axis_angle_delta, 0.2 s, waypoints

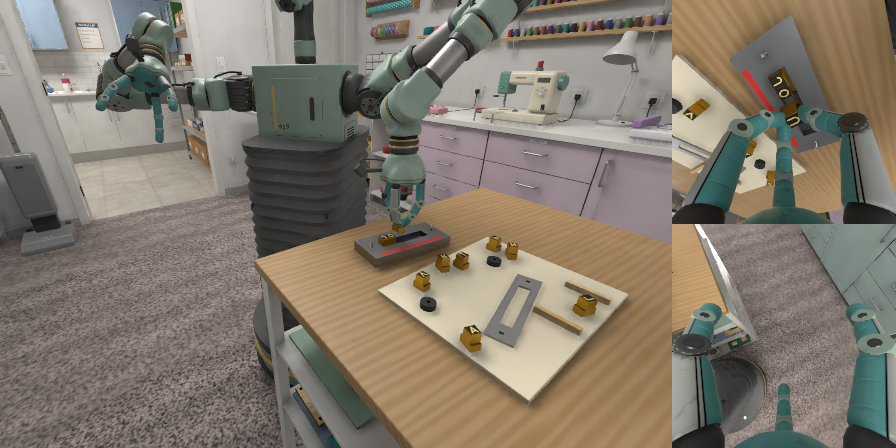R 419 -221 1070, 61 31 -73, 10 -95 -31, 142, tips 0 -82 147, 71 41 147, -71 41 147. L 331 356 861, 3 6 -100, -66 -75 -7, 9, tips 0 26 146, 6 -2 145, -4 -2 146. Base. Camera 995 443 1166, -85 -31 -43, -34 94 -1

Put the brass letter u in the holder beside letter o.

right position: 0.0 0.0 0.0
left position: 0.1 0.3 -0.4; rotation: -0.23 0.76 0.61 0.4; gripper: 1.6; thumb: 0.0 -2.1 -1.0; index: -2.4 1.3 -2.0; middle: 2.4 1.4 -2.1
base: 0.0 0.0 -0.1
